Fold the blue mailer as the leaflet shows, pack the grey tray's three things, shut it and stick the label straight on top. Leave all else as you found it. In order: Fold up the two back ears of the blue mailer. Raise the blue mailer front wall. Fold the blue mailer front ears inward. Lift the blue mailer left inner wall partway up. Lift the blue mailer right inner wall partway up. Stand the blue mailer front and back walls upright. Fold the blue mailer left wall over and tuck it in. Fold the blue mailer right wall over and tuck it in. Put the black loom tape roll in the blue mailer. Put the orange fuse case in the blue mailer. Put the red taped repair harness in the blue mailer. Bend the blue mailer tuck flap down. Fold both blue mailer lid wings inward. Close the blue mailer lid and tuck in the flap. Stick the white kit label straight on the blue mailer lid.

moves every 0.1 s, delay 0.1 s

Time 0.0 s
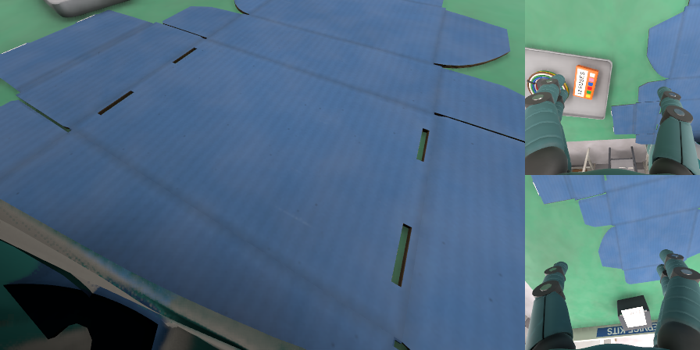C561 R551483302500600500422500562126t500425646i512574647m488574647e600434247 L467492353499600500578501438126t500575645i512426647m488426647e398438327 E538561

hold
R500495500e499503501 L500495500
R500486500501500499500e497505501 L500486500501500499500e499494499
R499477500e494500500 L500478500e498492499
R499474499501500499500e491496498 L500475499501500500500e500493501
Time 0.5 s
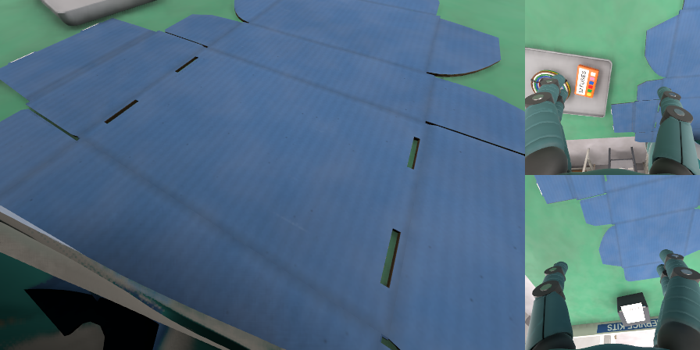C561 R550481302501600501422500562126t500425646i512574647m488574647e599439247 L467491352500600501578501438126t500575645i512426647m488426647e397441326 E538561

R499478499e489495496 L500478499e502497502
R500487500499500501500e488495493 L500486500e503500502
R501500501e491505496 L501499500498500501500e504504502
R501506501499500501500e496511500 L501505500e504505502
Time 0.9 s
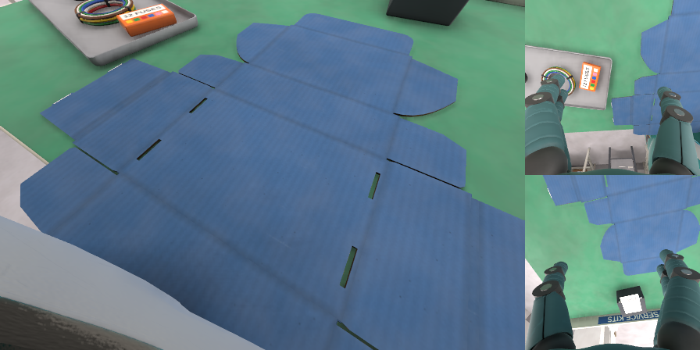C561 R549486301500600501422499562126t500425646i512574647m488574647e593450244 L466496351500600501578501438126t500575645i512426647m488426647e397452326 E538561

Re500510503 L500505500499500501500
L500498501
hold
E479480
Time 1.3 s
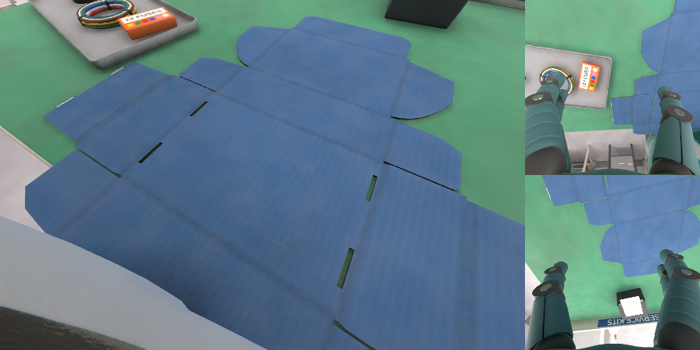C561 R550487301500600500422500562126t500425646i512574647m488574647e593452245 L466497351499600500578501438126t500575645i512426647m488426647e398452327 E538561

hold
hold
hold
hold
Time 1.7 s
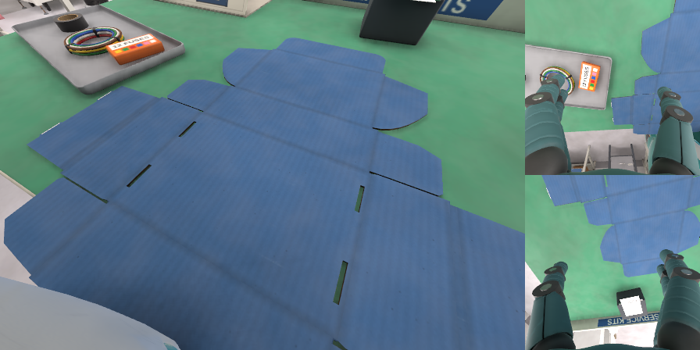C557 R545488303500600500417500556126t500425646i512574647m488574647e592453250 L458498347499600500582501443126t500575645i512426647m488426647e392453318 E534557

hold
hold
E507490
E522468
E538443
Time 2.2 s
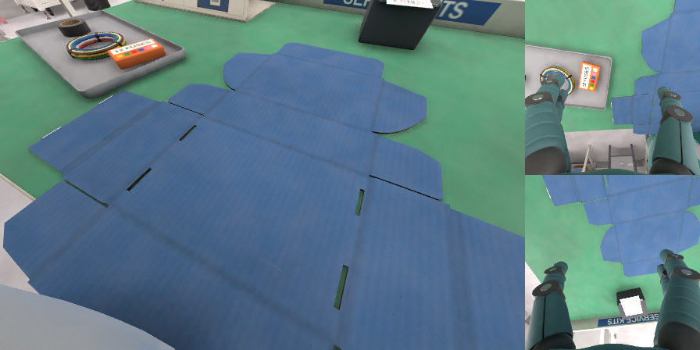C555 R547489301500600500419500559126t500425646i512574647m488574647e593454247 L461498348499600500581501441126t500575645i512426647m488426647e394454320 E536555

E545433
E536445
hold
hold
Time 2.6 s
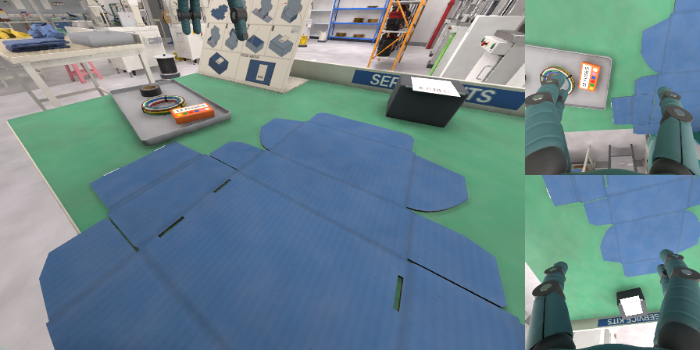C541 R557493289500600500429500571126t500425646i512574647m488574647e594458228 L480503349499600500570501429126t500575645i512426647m488426647e410459333 E545541

hold
hold
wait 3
B497501501
B488503503
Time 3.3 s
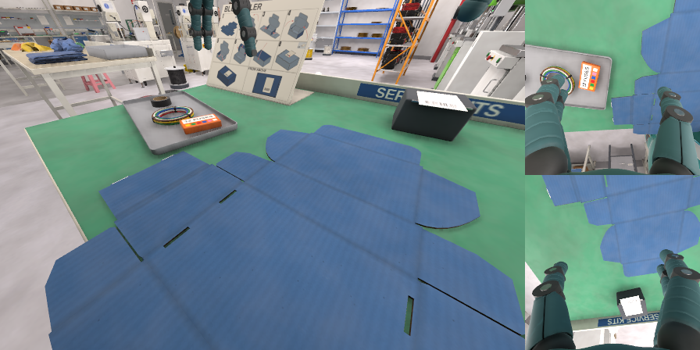C540 R558494289500600500430500572126t500425646i512574647m488574647e593459227 L481503349499600500570501428126t500575645i512426647m488426647e410459333 E546540

B476506507
B465509510
B456511512
B448512514
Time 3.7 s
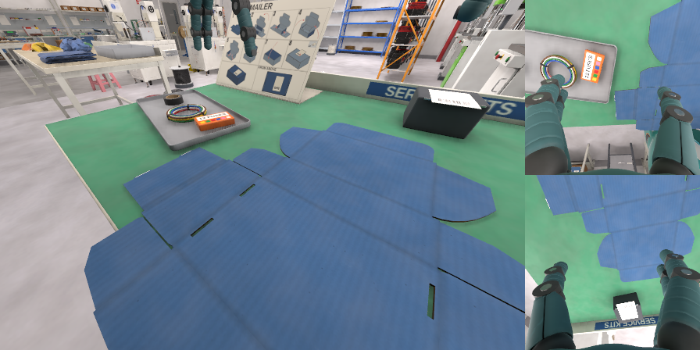C540 R558494289500600500430500572126t500425646i512574647m488574647e591459226 L481503349499600500570501428126t500575645i512426647m488426647e407459332 E546540

B443513516
B440514517
B439515518
B440515517
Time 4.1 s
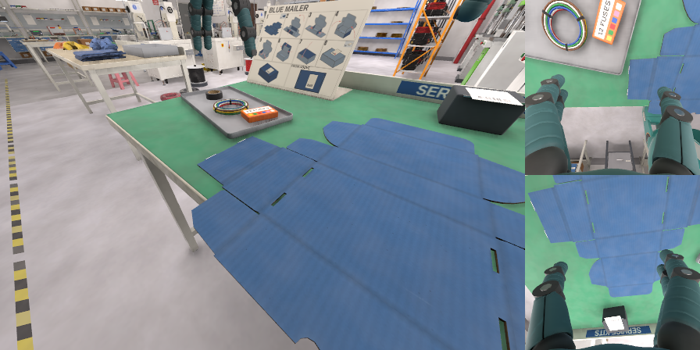C540 R558494289500600500430500572126t500425646i512574647m488574647e590459227 L481503349499600500570501428126t500575645i512426647m488426647e407459331 E546540

B444514516
B450512514
B458510512
B468507509
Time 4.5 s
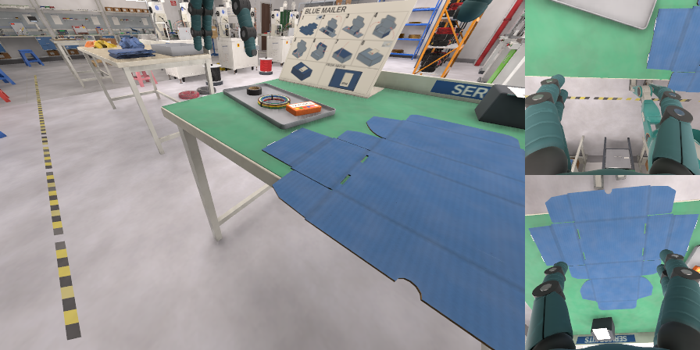C540 R558494289500600501430500572126t500425646i512574647m488574647e594459228 L482503349499600500570501428126t500575645i512426647m488426647e411459334 E546540

B478505506
B490503503
hold
hold
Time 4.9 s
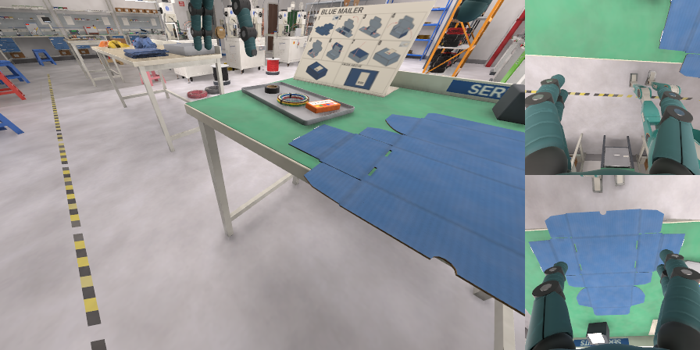C540 R558493288500600501430500572126t500425646i512574647m488574647e594459228 L482503349499600500569501428126t500575645i512426647m488426647e411459334 E546540

hold
hold
hold
hold
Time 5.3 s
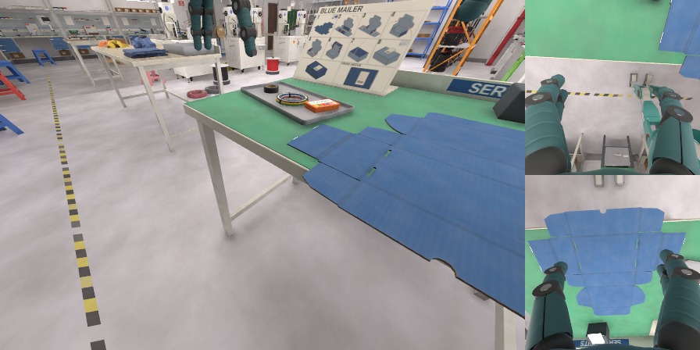C540 R558494289500600501430500572126t500425646i512574647m488574647e594459227 L481503349499600500570501428126t500575645i512426647m488426647e411459334 E546540

hold
hold
R500500500
hold
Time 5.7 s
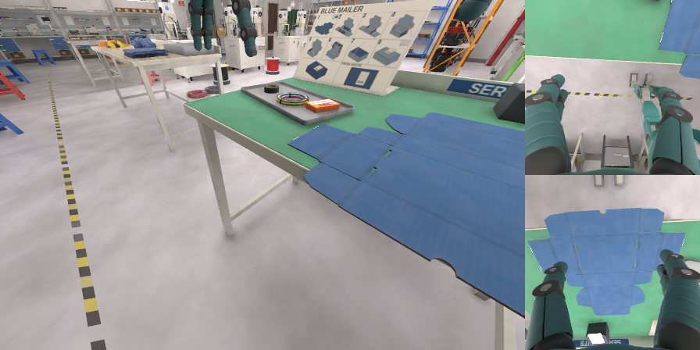C540 R558494289500600500430500572126t500425646i512574647m488574647e594459227 L481503349499600500570501428126t500575645i512426647m488426647e411459334 E546540

E489500
E463500
E429500
E398500
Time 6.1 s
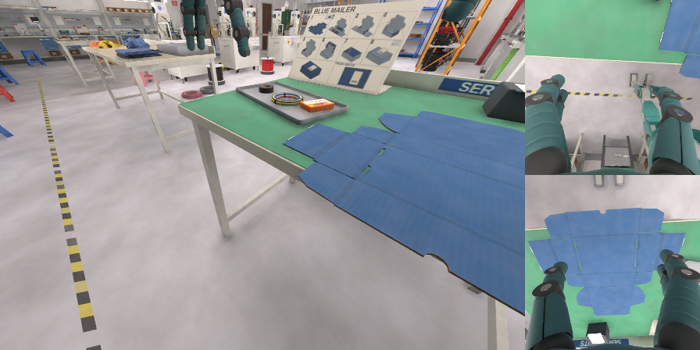C540 R552494293500600500424500565126t500425646i512574647m488574647e594459235 L471503347499600500575501434126t500575645i512426647m488426647e402459325 E541540

E379500
E377500
E392500
E423500
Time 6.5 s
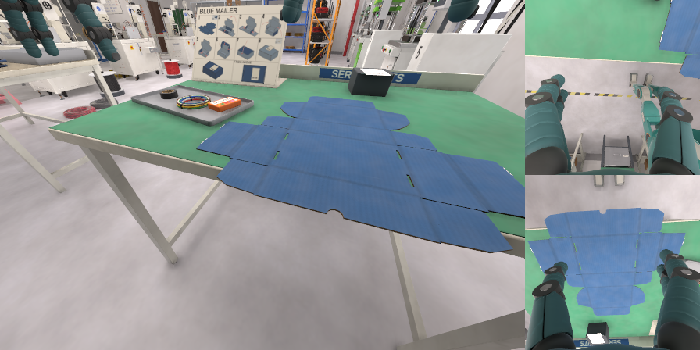C540 R515494311500600500402500520126t500425646i512574647m488574647e579459280 L417503319499600499598501479126t500575645i512426647m488426647e367459266 E512540

hold
hold
hold
hold
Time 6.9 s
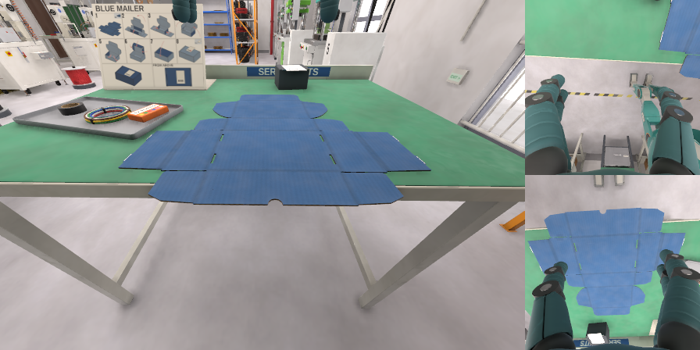C540 R498494312500600500400500500126t500425646i512574647m488574647e567459295 L401503300499600499600501499126t500575645i512426647m488426647e363459239 E500540

hold
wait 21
L500500501500501500500
L501501503500503499500
L502502505500506498500
